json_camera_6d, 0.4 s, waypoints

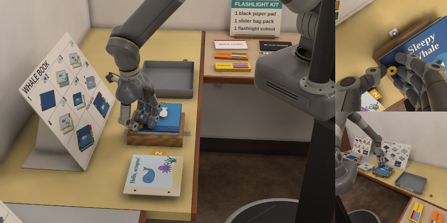R -86 33 1349, 11 78 62, 63 -53 56, 19, tips 0 -21 175, 30 17 178, 0 22 178, -30 17 177. Base. Camera 804, -1 -85 -52
{"arm": {"position": [-0.086, 0.033, 1.349], "rotation": [-0.765, -0.330, 0.554, 0.635, -0.533, 0.560], "gripper": 0.019, "thumb": [0.000, -0.021, 0.175], "index": [0.030, 0.017, 0.178], "middle": [0.000, 0.022, 0.178], "ring": [-0.030, 0.017, 0.177]}, "base": [0.000, 0.000, 0.000]}

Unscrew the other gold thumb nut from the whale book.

{"arm": {"position": [-0.085, 0.033, 1.350], "rotation": [-0.997, -0.032, 0.071, 0.075, -0.648, 0.758], "gripper": 0.003, "thumb": [0.000, -0.017, 0.175], "index": [0.030, 0.014, 0.177], "middle": [0.000, 0.016, 0.177], "ring": [-0.030, 0.015, 0.177]}, "base": [0.000, 0.000, 0.000]}
